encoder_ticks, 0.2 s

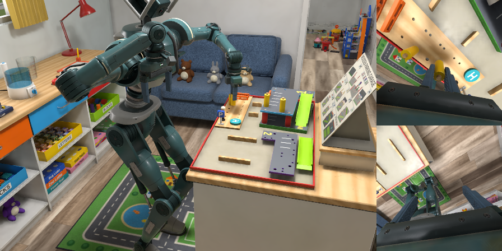R joints 139 86 -101 138 -58 112 -111, 239 -313 347, 0 -1 -100, -19 -98 1, 110. L joints 56 79 -76 129 -107 79 87, 318 314 98, 0 -1 -100, 59 -80 1, 23. Torso joints 392. Base. Camera 812 -1291 800, -38 80 -46, 91 41 -3
3631,3025,895,3622,1387,3320,790,110,2690,2952,1183,3515,835,2941,3036,23,392,0,0,2048

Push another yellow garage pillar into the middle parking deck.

3631,3024,895,3621,1387,3321,790,110,2739,2946,1206,3403,901,2970,2920,0,391,0,0,2048
